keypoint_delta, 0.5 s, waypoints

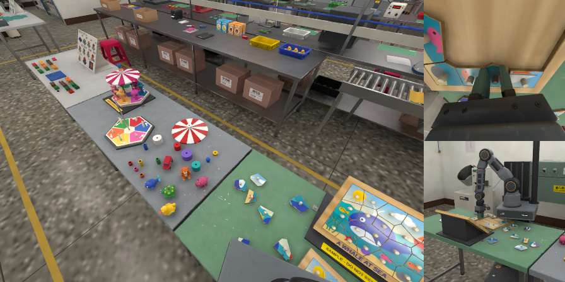R 459 746 -129, 0 100 0, 60 0 80, 22. Base. Camera 776, 0 74 68, 100 0 0

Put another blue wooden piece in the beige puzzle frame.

R500465500493500490508500509 B500500500
